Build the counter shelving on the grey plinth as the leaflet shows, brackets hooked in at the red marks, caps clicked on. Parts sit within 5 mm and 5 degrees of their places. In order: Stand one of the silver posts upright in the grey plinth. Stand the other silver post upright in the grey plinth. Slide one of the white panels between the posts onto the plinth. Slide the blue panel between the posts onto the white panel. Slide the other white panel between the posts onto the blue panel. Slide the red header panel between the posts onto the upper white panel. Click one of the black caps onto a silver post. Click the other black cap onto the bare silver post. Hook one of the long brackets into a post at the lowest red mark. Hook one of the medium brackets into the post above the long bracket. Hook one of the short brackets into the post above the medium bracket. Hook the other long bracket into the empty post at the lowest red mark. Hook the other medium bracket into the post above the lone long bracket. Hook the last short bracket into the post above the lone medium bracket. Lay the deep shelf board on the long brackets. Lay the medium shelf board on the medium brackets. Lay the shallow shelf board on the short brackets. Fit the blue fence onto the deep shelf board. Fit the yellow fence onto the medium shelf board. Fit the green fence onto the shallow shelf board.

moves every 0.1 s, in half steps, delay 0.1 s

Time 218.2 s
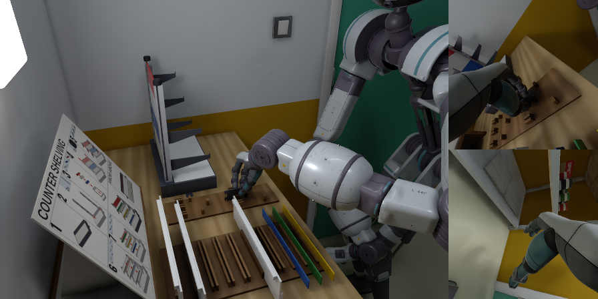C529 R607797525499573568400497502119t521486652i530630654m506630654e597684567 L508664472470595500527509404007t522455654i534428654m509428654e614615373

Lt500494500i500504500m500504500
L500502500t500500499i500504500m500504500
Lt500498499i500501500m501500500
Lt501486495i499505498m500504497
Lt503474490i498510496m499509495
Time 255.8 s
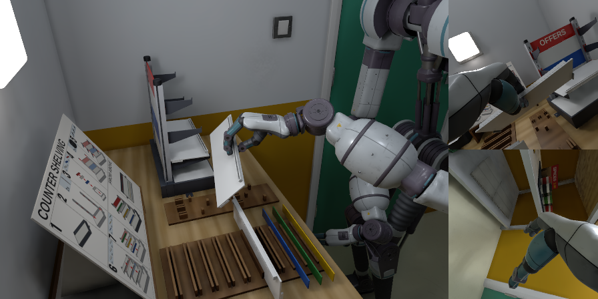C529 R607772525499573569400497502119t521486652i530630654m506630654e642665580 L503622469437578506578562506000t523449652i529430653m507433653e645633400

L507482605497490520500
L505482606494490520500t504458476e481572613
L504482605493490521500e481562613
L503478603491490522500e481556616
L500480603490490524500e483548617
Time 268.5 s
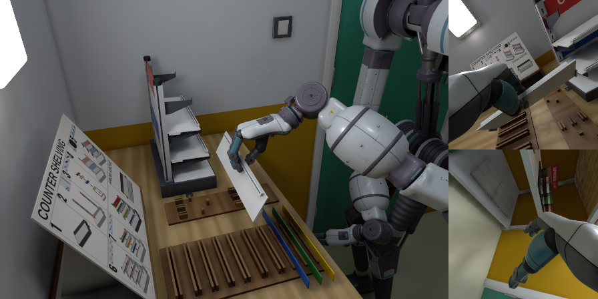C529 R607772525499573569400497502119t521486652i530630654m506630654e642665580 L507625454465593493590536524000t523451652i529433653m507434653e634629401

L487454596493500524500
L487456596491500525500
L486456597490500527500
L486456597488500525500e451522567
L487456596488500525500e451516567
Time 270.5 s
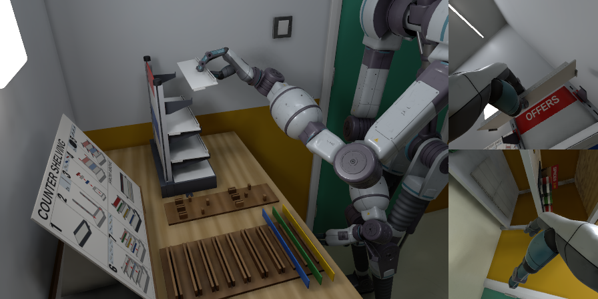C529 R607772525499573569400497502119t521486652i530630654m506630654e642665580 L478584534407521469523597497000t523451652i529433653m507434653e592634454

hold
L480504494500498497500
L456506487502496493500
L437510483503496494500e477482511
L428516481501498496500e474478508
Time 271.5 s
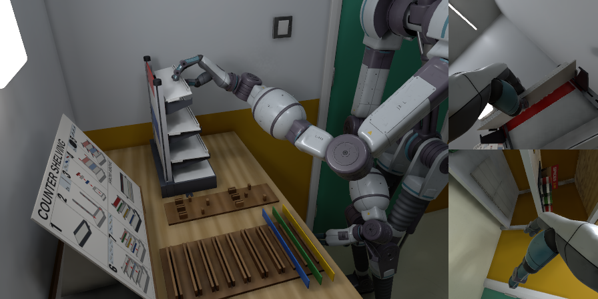C529 R607772525499573569400497502119t521486652i530630654m506630654e642665580 L456590527409525467527596500000t523451652i530433653m507434653e585628457

L497516500497500514500e503502497
L500522500497500514500
L499516499496500513500
L499510499
L499506499499500501500
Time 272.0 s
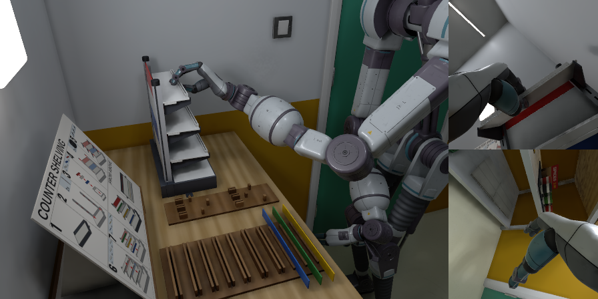C529 R607772525499573569400497502119t521486652i530630654m506630654e642665580 L456593527407514466516599496000t523451652i531433653m507434653e585628457

hold
hold
Lt502467484i498521490m499511494
L496500499t500488496i499508497m500504498
L497500500t499500500i499500500m501500500
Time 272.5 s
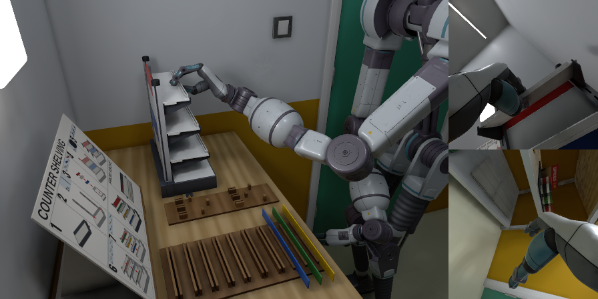C529 R607772525499573569400497502119t521486652i530630654m506630654e642665580 L456594527407513466515599496000t525452652i534433653m506435653e585628457

L497502500t498500500i498499500m501499501
Lt499500499i499499500m500499500
L497500497m500499500
L499498499t500502499i499497499m500497499
Lt499506500i499492500m500491500
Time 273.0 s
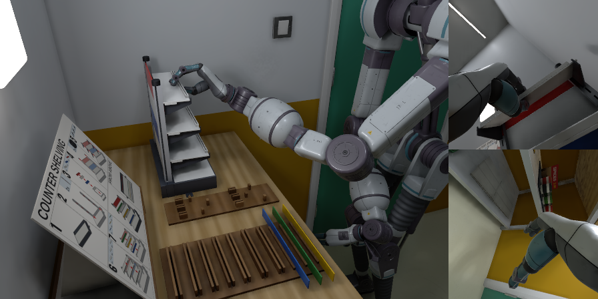C529 R607772525499573569400497502119t521486652i530630654m506630654e642665580 L456594527407514466516599496003t523455652i531431654m507432653e585628456

L513496504t499511501i499488501m499488501
L527498507t499509501i500492501
L538498510t499504501m499495501
L542498512i500499500
L537498512e511510495
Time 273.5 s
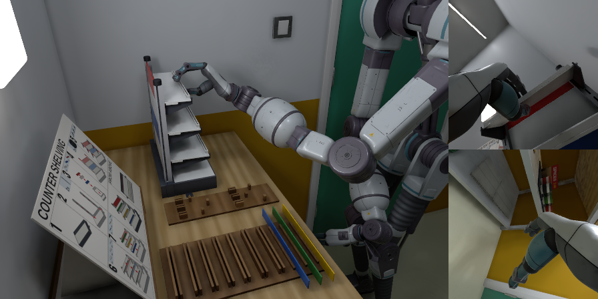C529 R607772525499573569400497502119t521486652i530630654m506630654e642665580 L462593529407514466516599496025t522465653i530420654m506420654e589631456

L527500507
L513500504
hold
hold
hold
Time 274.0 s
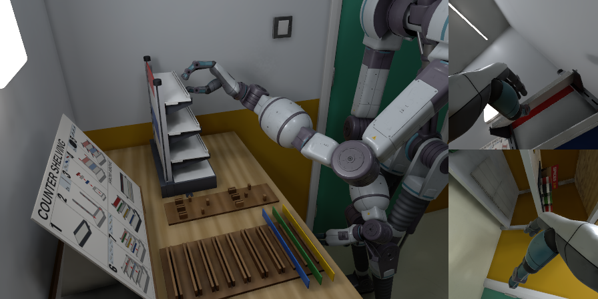C529 R607772525499573569400497502119t521486652i530630654m506630654e642665580 L466593530407514466516599496025t521465653i530419654m506419654e590632455

Lt500502500i500497501
Lt499512502i498485503m500510493
Lt499529503i495469503m501523472
Lt500539500i493462499m502524453
Lt501535496i494469495m502512457
Lm501501472
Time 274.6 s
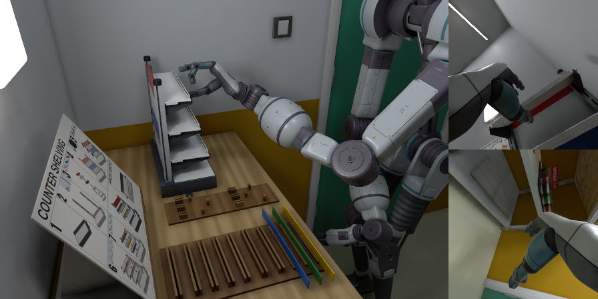C529 R607772525499573569400497502119t521486652i530630654m506630654e642665580 L466593530407514466516599496066t521499655i524381656m508445614e590632455

Lm501501487
Lm500501493
hold
Lt500501500
hold
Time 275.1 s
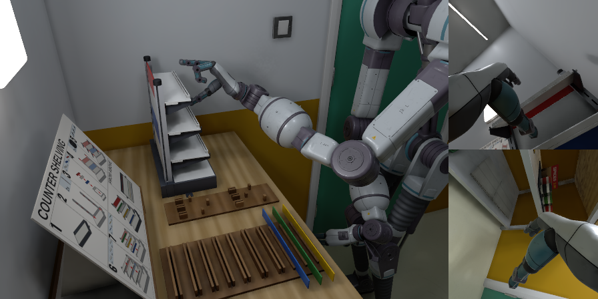C529 R607772525499573569400497502119t521486652i530630654m506630654e642665580 L466593530407514466516599496085t521514652i522371653m508446593e590632455

hold
L512506483503500494500t500491502i499503501
L527514465507498487500t500488502i499507502
L542522445510496482500t500490501i500509502
L551526431512496478500t500492500i500510501e549524453
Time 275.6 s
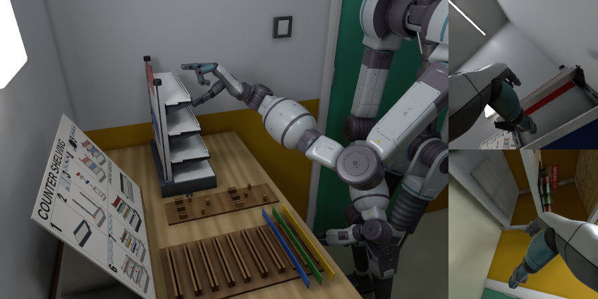C529 R607772525499573569400497502119t521486652i530630654m506630654e642665580 L472596523409523466524597501071t521503654i521378655m508446593e595636451

L556528423515496475500t500491500i500510500e552522447
L558530422513494473500t500490499i500509499e555522450
L558534422513494473500t500490500i500509500e556520454
L555532422515494472500t500490500i500509500e554516453
L554534420515494472500t500490500i500510500e553512454
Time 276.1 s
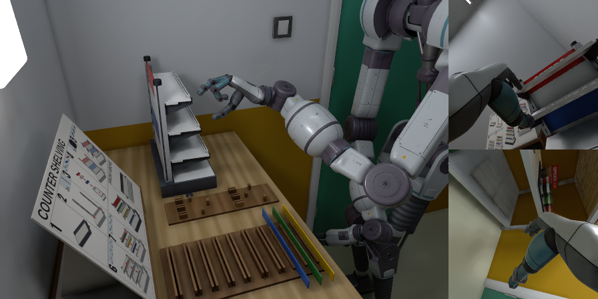C529 R607771525499573569400497502119t521486652i530630654m506630654e642665580 L488606502419549467547587515048t521488653i521394655m508446593e611641436

L552538419515492472500t500491500i500510500e550508454
L548538417515492472500t500491500i500510500e547504454
L542540417513492471500t500491500i501511500e547500454
L539542417513492471500t500491500i501511500e546496453
L538542416513492471500t500491500i501511500e543492453
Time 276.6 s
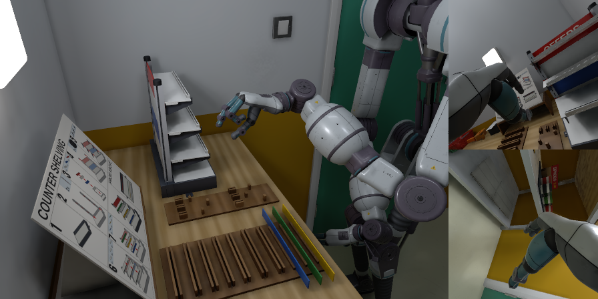C529 R607771525499573569400497502119t521486652i530630654m506630654e642665580 L502618480437573471566569530025t521474653i522411655m508446593e625642423

L537546414513492471500t500490500i501511500e545490451
L534546414513494473500t500490500e545488451
L532546416513494473500t500491500i501506500e545484451
L535548416513494473500t500496500i501504500e545482451
L535544416512494475500t500500499i500502500e549476450
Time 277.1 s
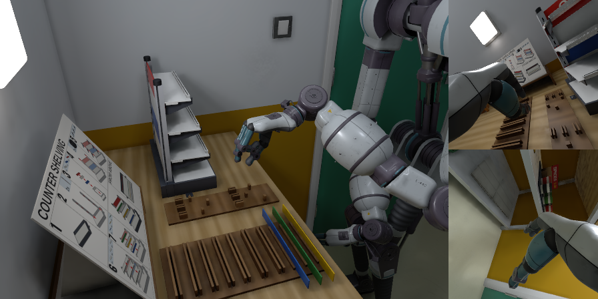C529 R607771525499573569400497502119t521486652i530630654m506630654e642665580 L513631456460589479579545542006t521461654i524423655m508446593e638638409

L535550416512496475500t501490497i502511497m500500498e553474448
L537544414512498478500t500499500i500501500m500499500e555470447
L538550416510498479500t500496499i500505499m500500499e557470447
L539548417509498480500t501487496i502513495m500500497e557466450
L539546417509498480500t499502501i499497501m500500501e557462453
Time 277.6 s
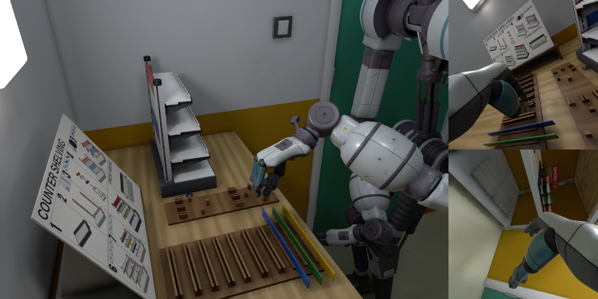C529 R607772525499573569400497502119t521486652i530630654m506630654e642665580 L524645434480597488585523547000t522453651i525434653m508446591e654630395

L537544420510500482500t499506502e553460457
L534542428509500483500e547462463
L526534444507498487500e534470472
L519522462506500492500i500499500
L509512480503500494500
